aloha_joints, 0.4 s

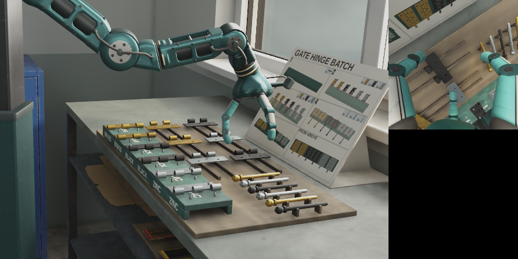R joints 80 45 59 11 -72 128, 161 -595 85, -31 -15 -94, -80 57 17, 121, tips 0 -69 152, 59 34 152, -60 35 152. Torso joints 725. Base. Camera -1248 -491 476, 96 3 -26, 5 -100 5
[1.388, 0.784, 1.038, 0.195, -1.263, 2.231, 0.82, 0.000, -0.069, 0.152, 0.059, 0.034, 0.152, -0.060, 0.035, 0.152, 0.725, 0.000, 0.000, 0.000]

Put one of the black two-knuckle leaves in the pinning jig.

[1.386, 0.780, 0.919, 0.203, -1.142, 2.207, 0.82, 0.000, -0.070, 0.152, 0.059, 0.035, 0.152, -0.060, 0.035, 0.152, 0.725, 0.000, 0.000, 0.000]
